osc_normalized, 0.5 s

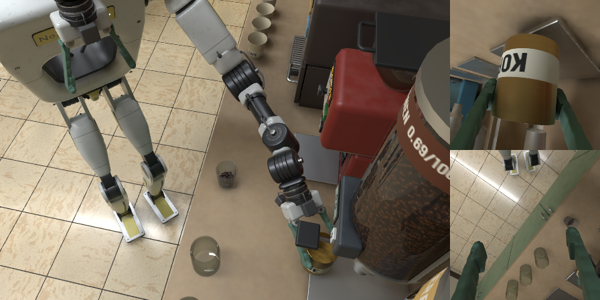R 354 -15 1371, 0 0 -100, 0 100 0, 124. L 866 281 987, 83 -6 -55, 7 100 -1, 85. Camera 1029 -118 1987, -48 30 -83, 54 84 -1

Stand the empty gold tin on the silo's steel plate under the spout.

[0.000, 0.000, 0.000, 0.000, 0.000, 0.000, -1.00, 0.481, 0.178, -0.065, 0.000, -0.005, 0.218, -0.23]
